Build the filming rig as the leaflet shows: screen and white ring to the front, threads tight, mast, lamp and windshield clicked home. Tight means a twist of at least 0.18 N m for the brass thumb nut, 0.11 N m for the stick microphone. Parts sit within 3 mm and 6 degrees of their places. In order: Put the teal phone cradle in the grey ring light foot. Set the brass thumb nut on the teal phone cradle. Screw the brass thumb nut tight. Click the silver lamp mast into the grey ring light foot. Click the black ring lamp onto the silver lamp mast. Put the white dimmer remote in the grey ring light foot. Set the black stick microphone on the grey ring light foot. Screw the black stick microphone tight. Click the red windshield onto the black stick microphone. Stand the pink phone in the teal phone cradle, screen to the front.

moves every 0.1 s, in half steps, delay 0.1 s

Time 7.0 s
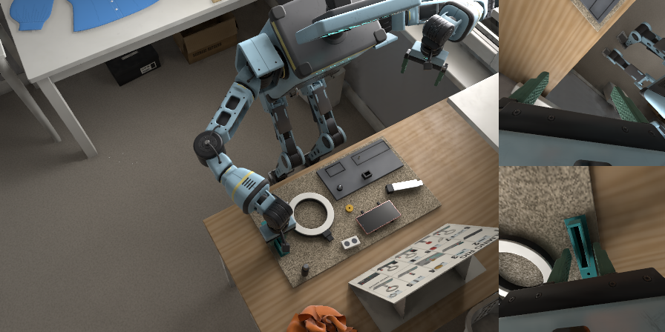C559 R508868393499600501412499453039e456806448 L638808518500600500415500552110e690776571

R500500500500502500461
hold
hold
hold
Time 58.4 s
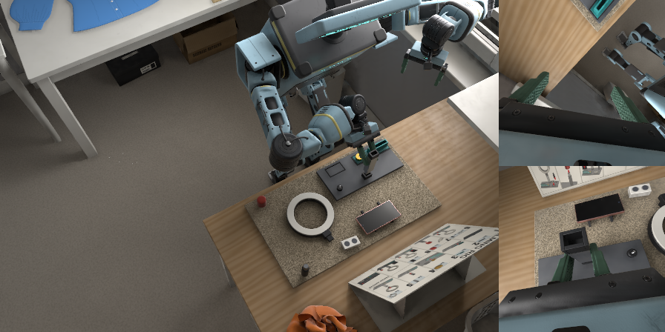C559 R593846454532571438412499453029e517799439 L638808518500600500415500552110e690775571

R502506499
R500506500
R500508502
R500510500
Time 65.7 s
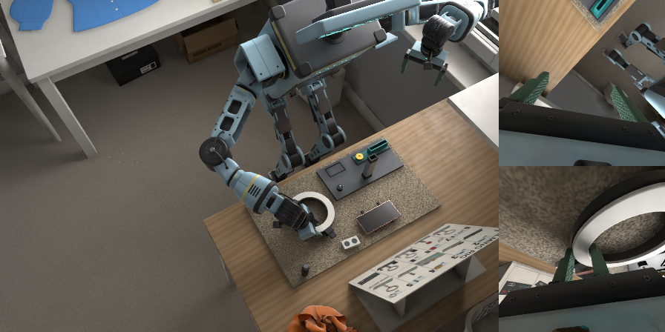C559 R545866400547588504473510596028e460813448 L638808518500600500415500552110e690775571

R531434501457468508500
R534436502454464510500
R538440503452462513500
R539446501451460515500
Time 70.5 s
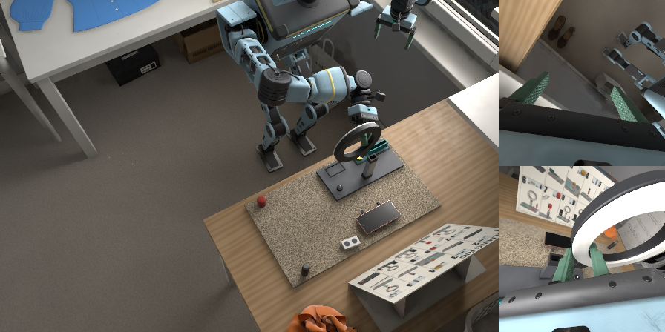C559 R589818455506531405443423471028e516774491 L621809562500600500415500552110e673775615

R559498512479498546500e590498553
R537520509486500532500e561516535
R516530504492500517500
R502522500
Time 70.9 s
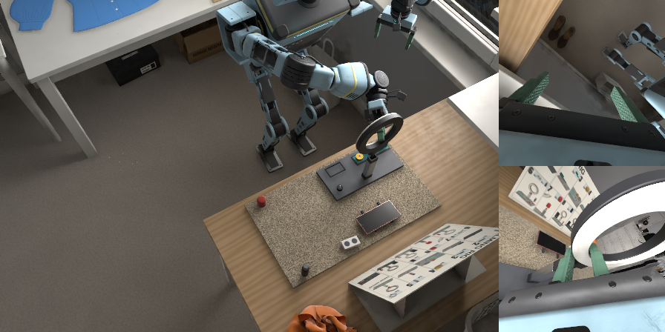C559 R598821457500521402465408481028e530776500 L621808562500600500415500552110e673775615

hold
R500500502500500500500
hold
R500500500
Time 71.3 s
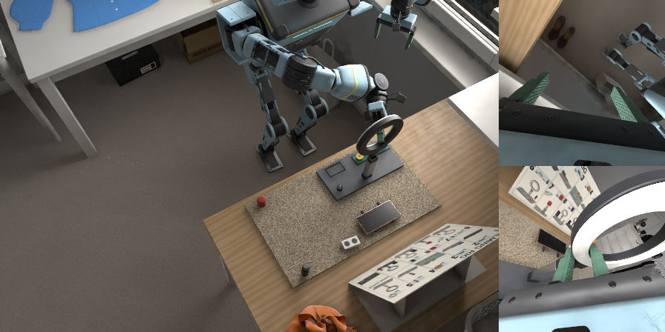C559 R598822457500520402465408481028e530777500 L621808563500600500415500552110e673775615

R501502496
R504504493
R503506495
hold
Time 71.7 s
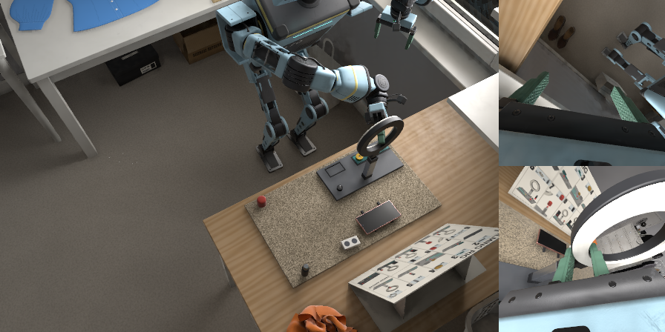C559 R599823456500520402465408481028e531777500 L621808562500600500415500552110e673775615

R500504500
R500506500
R500510500
R500514500
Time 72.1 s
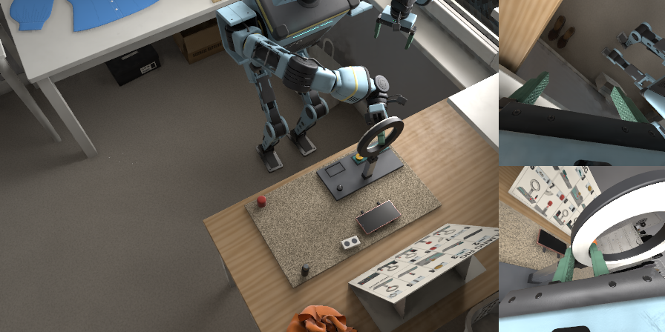C559 R599823456500519402465408482028e531778500 L621808563500600500415500552110e673775615

R500500498500500500500
hold
hold
hold
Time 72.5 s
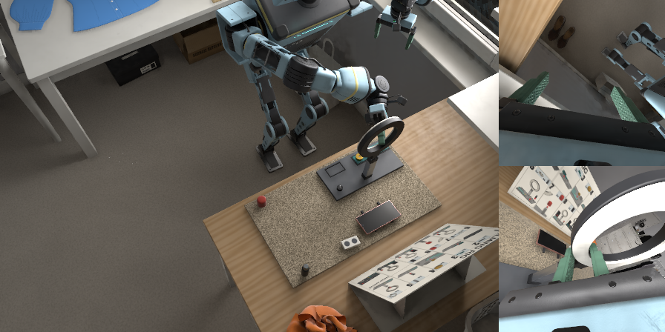C559 R599823456500519402465408482028e531778500 L621808562500600500415500552110e673775615

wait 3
R500502500502500499500
R500504500
R500506500
hold
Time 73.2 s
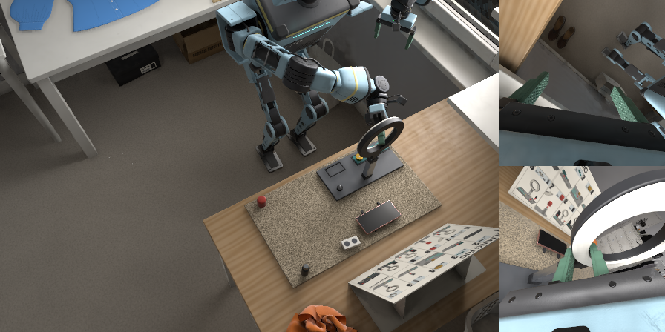C559 R599823456500520402465408482028e531778500 L621808563500600500415500552110e673775615

R500508500
hold
R500506500
hold
R500506498
R499508498
R497506497
R498506500
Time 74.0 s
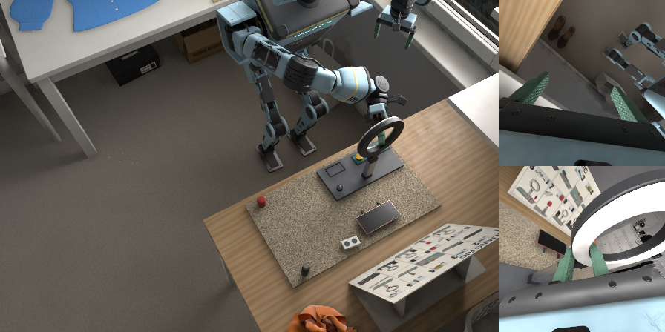C559 R599823456500519402465408482028e531778500 L621808563500600500415500552110e673775615

R498508501
hold
R498506500502502500500
R500506500
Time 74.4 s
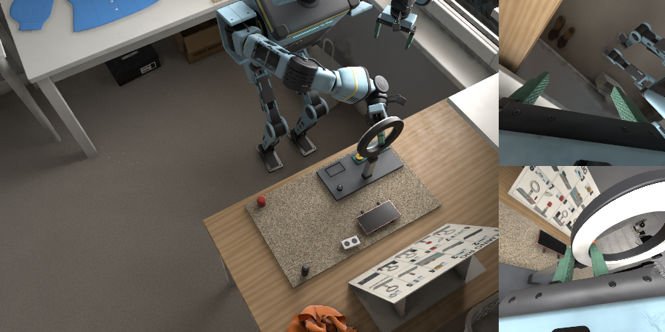C559 R599823456500519402465408482028e531778500 L621808563500600500415500552110e673775615

R501508502
R502508500
R502506499
R500506500
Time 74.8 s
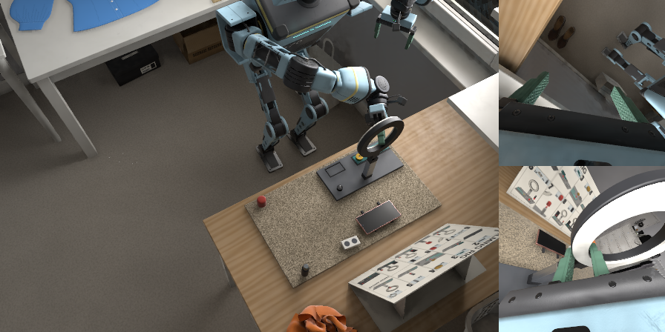C559 R599823456499519402465408483028e532779500 L621808563500600500415500552110e673775615

hold
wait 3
R502508499
hold
R501506496502498499500
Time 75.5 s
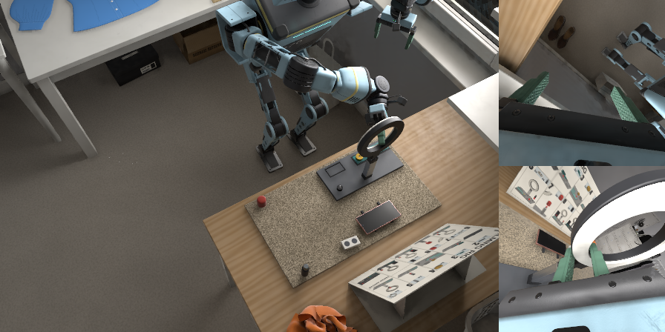C559 R599823456499519402466408483028e532779500 L621808563500600500415500552110e673775615

R501506494
R499506494
R498508493
hold
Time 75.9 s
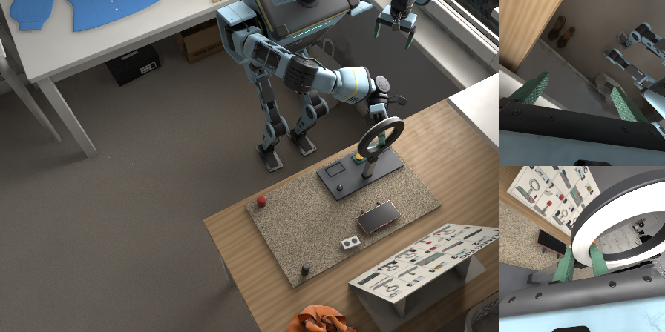C559 R599823456499519402466408482028e531778500 L621808563500600500415500552110e673775615

R496506493
R493506494
R493506494
hold
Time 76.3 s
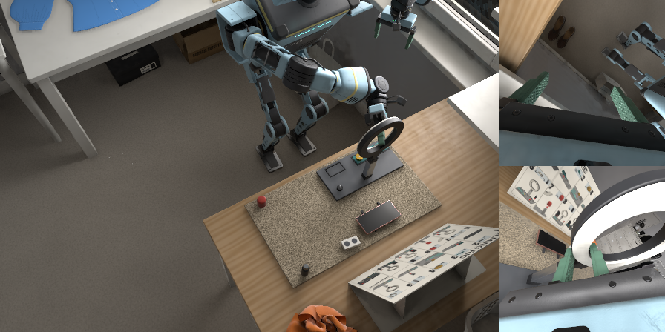C559 R598823455500519402465408482028e530778499 L621808563500600500415500552110e673775615

R494506499
R496506501
R497508503
R499508504
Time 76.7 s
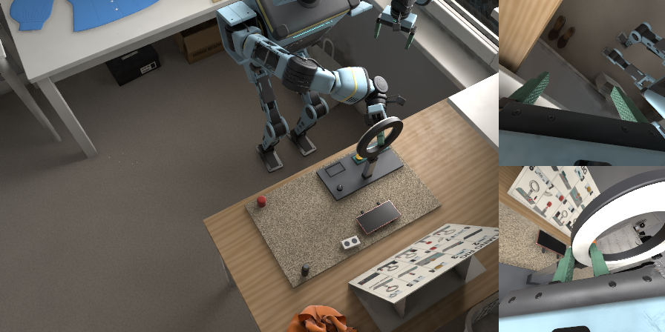C559 R598823456500519402465408482028e530778499 L621808563500600500415500552110e673775615

R501506504
R501506506
R499508504504500499500
R501508502504498499500
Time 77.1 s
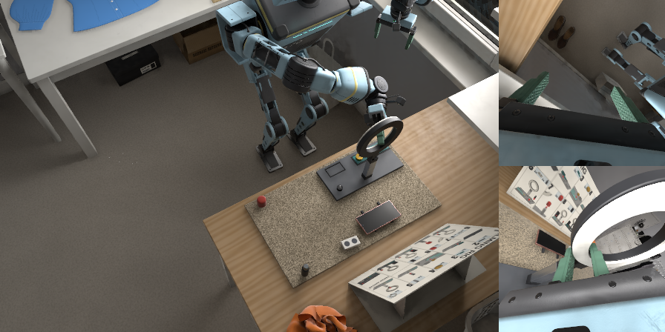C559 R598823456500518402465408483028e531778500 L621808562500600500415500552110e673775615

R502508500504496499500
hold
hold
R504508501
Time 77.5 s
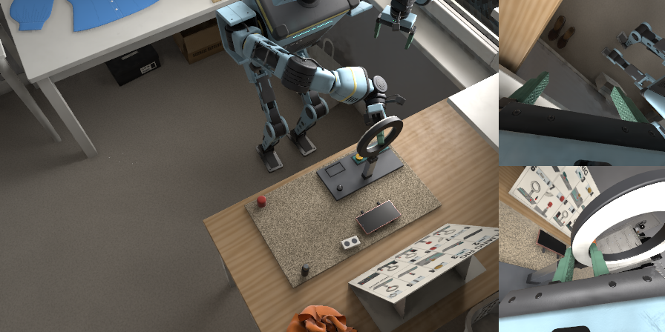C559 R598823456501519402466408482028e530778499 L621808563500600500415500552110e673775615

R508508502
R510508502
R509508504
R510506502
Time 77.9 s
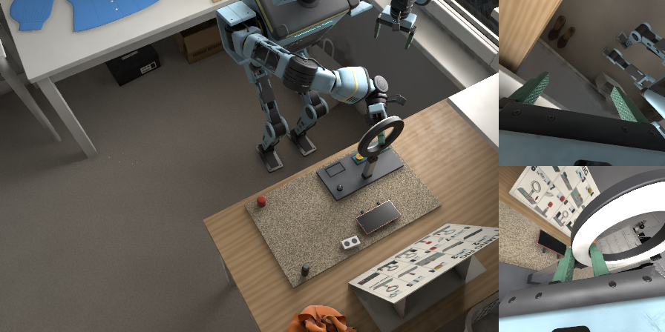C559 R599823456501519402466408482028e531778500 L621808563500600500415500552110e673775615

R506508501
R500502500
R500502500500498500500
R500502500500500502500
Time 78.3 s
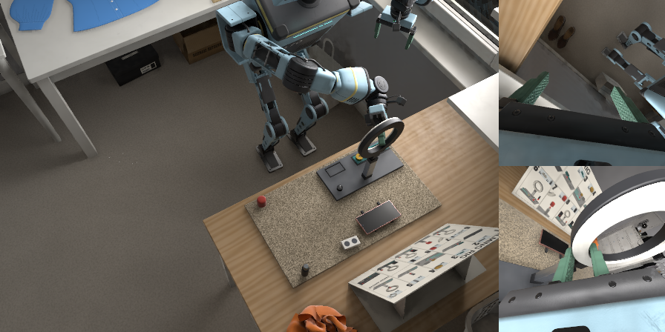C559 R599825456502520402466408480028e531779500 L621808563500600500415500552110e673775615

R500504500
R500506500
R500508500
R500508502
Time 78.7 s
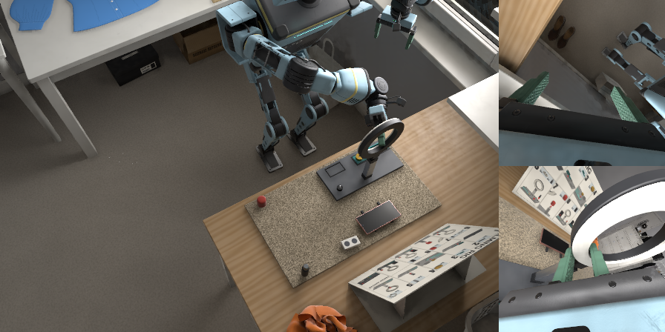C559 R599826456501520402466408481028e531780500 L621808562500600500415500552110e673775615

R500508500
R500508500
R500510500
R500510500
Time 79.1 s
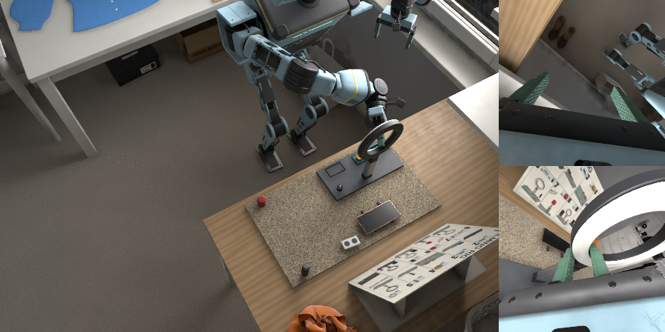C559 R599827456501520402466408481028e532781500 L621808563500600500415500552110e673775615

R500512500
hold
R502512500502500500500
hold
R500510500504500499500
hold
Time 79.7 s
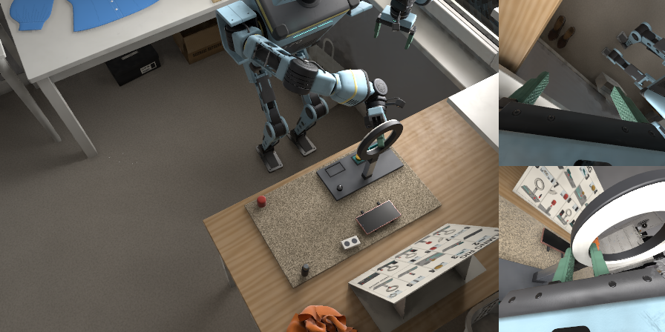C559 R599827456501520402465408481028e531781499 L621808563500600500415500552110e673775615

hold
R500500498500500500500
R502500499500500502500
hold
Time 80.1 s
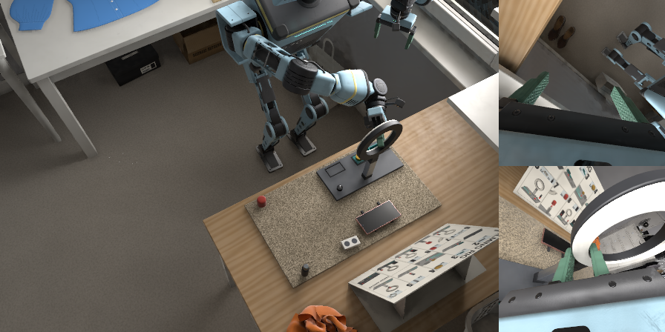C559 R599827456502521402464409480028e531781499 L621808563500600500415500552110e673775615

hold
hold
R500500500500500500500
hold
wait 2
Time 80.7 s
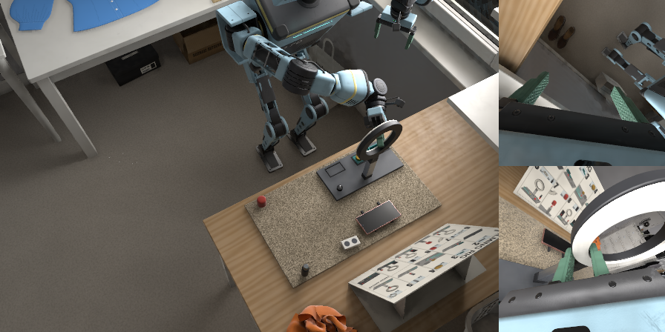C559 R599827456502521402463409480028e531780499 L621808563500600500415500552110e673775615

R502502500500500502514
R502502500500500502511
hold
hold
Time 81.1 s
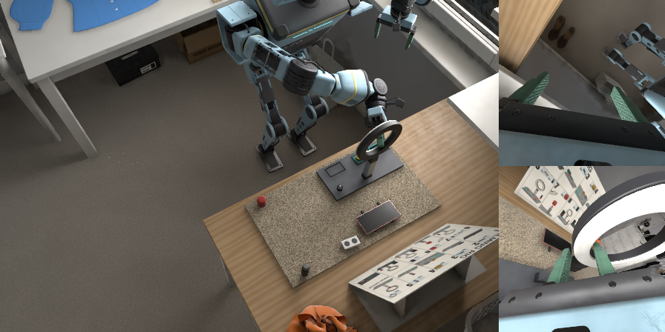C559 R599827456502521402464409480039e531781499 L621808563500600500415500552110e673775615

hold
hold
R499494520500500502500
R494490542
R472486539504500501500
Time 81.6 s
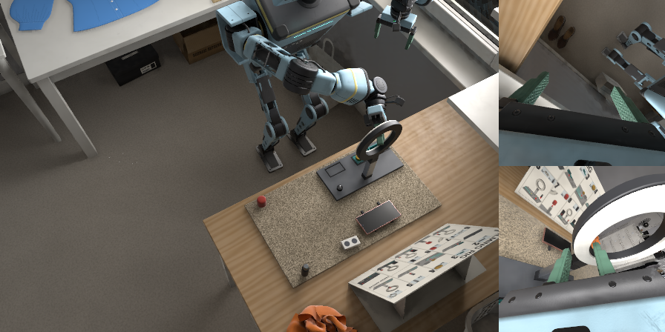C559 R599826461502521402464409480039e531779500 L621808562500600500415500552110e673775615

R444486519509500498507e458462480
R420494491517500498500e430454467
R409506468523498499500
R407512457527494500500
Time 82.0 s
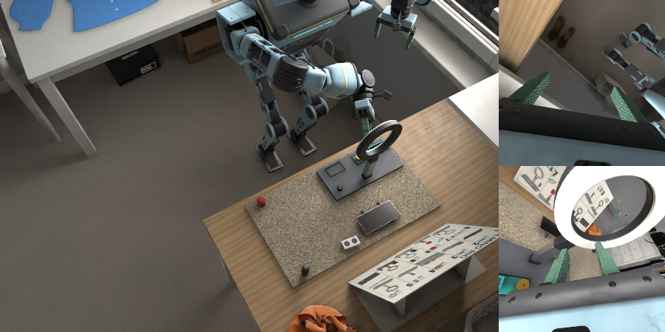C559 R583825460503532405464412469046e517771493 L621808563500600500415500552110e673775615

R411518458530492503500
R415516459532490506500
R419516460534486506500
R423516461535482508500e381488492
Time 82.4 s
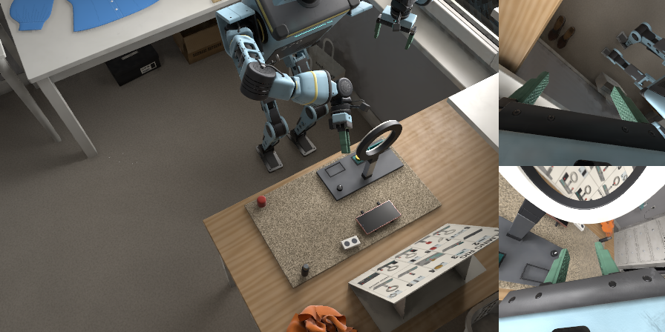C559 R564829451509554416470421446046e490769485 L621808563500600500415500552110e673775615

R425518461534480512500
R429520462536480515500
R433520463536478515500
R439518463534478514500
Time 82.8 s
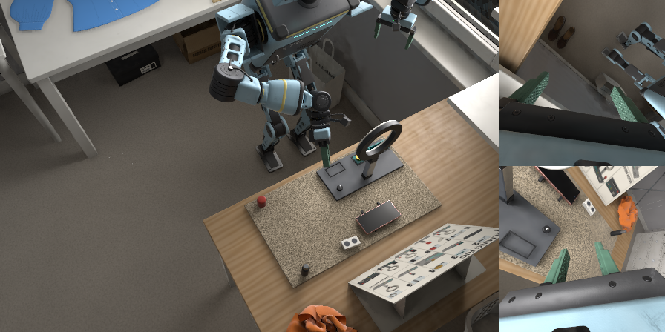C559 R548834443514575436488437423046e468769486 L621808563500600500415500552110e673776615

R446518467530480513500e455504508
R461514472522484511500
R476510480515490508500
R488506491509494504500
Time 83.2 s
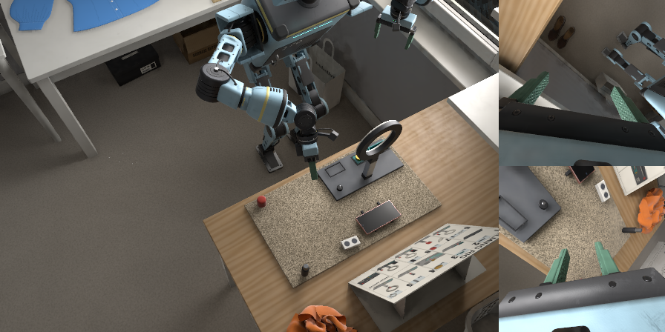C559 R539837437514587452502451413046e461770487 L621808563500600500415500552110e673775615

hold
hold
hold
B503500500
B514500500
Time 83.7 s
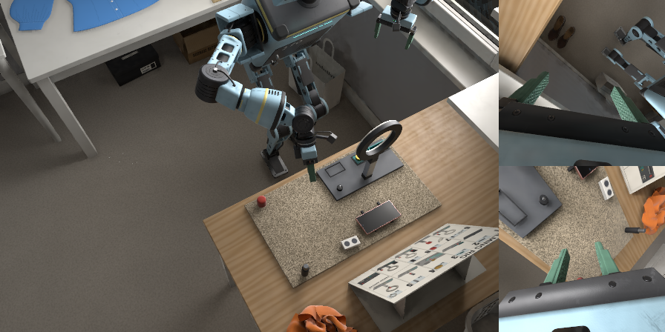C559 R539837436514587454504453412046e461770486 L621808563500600500415500552110e673775614

B528500501
B541499501
B551499501
B557499501
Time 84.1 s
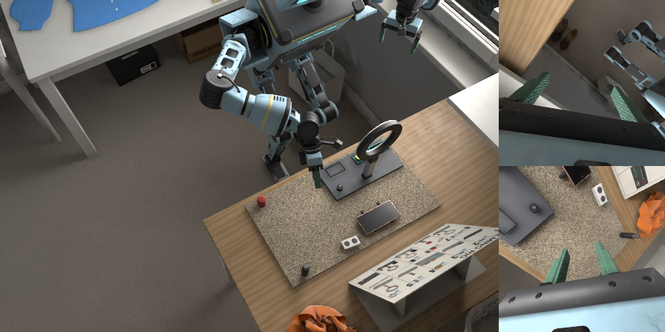C559 R545837424514587453504453412046e469770472 L627808551500600500415500552110e680775600

B558499502
B555499502
B548500501
B538500501
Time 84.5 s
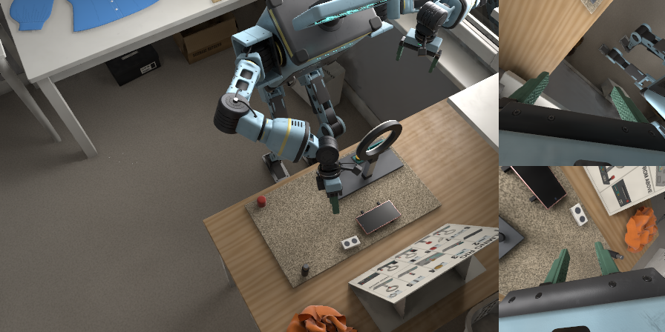C559 R558837402515588454504453412046e481770450 L639809528500600500414500552110e692775579

B524500501
B510499500
hold
hold
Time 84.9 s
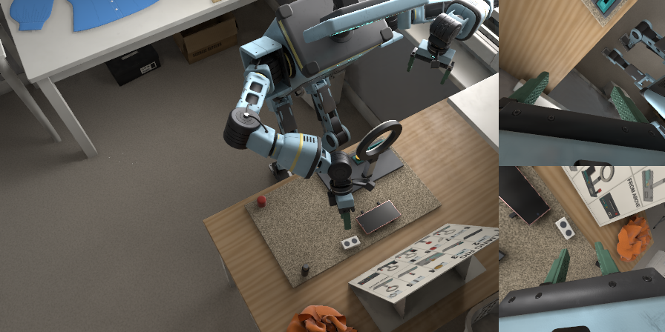C559 R562837393514588454504453412046e484770444 L643809520500600500414500552110e694775573

hold
hold
hold
hold
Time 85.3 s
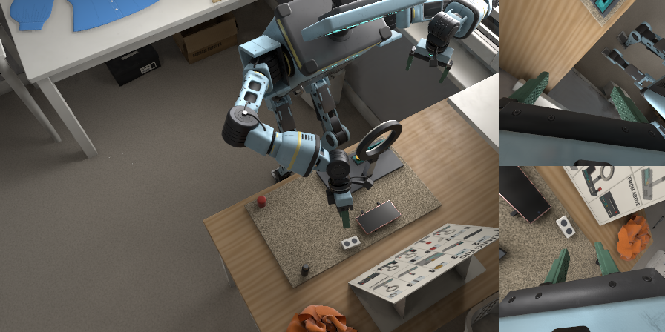C559 R562837394515587454504453412046e483770444 L643809521500600500414500552110e694775574

hold
R509510490503498503500
R516522477509494504500
R521536474520488511500
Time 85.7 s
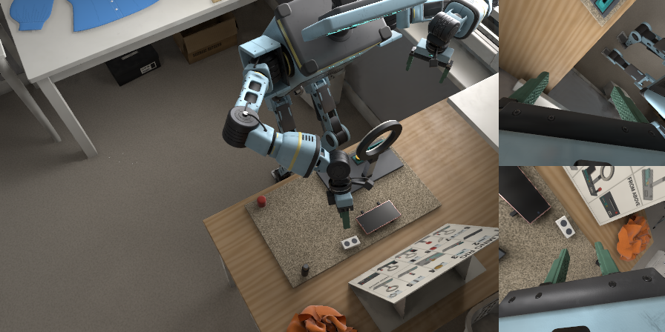C559 R563839392514589456506455411046e487772443 L643808521500600500414500552110e694775574

R524546479529484515500
R526554488535480519500
R524560493537478519500
R521562497535480517500
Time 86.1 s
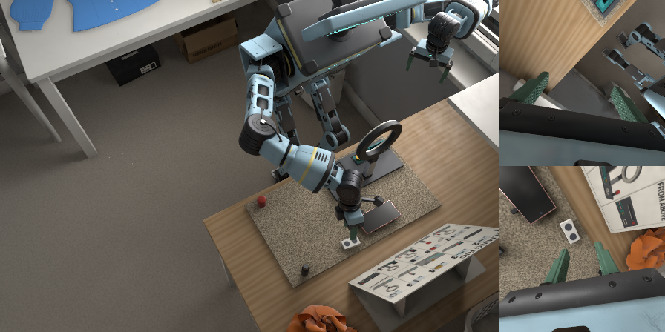C559 R568849388507597479522478405046e503780439 L643808521500600500414500552110e694775574

R516560500530482513500
R510550500519488509500
R504540501509494504500
R500522500
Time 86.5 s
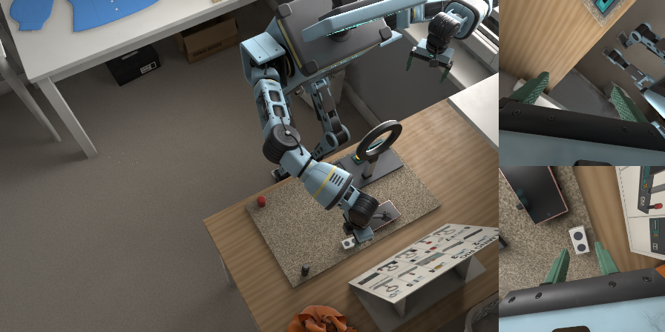C559 R571861388499600498534499406046e516790439 L643808521500600500414500552110e694775574

R498508500500500500500
hold
hold
R496518501
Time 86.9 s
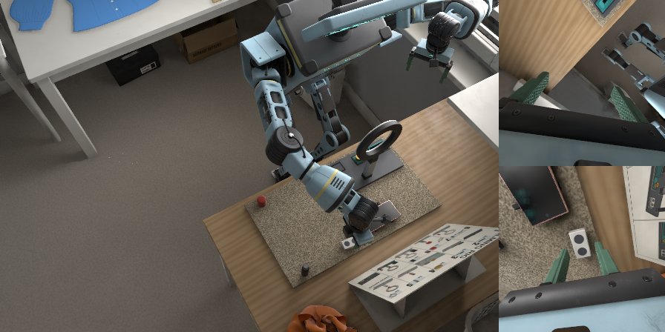C559 R571863389499600499534500406046e516791439 L643808521500600500414500552110e694775574

R493536502
R495542503
R498536501
R500522500
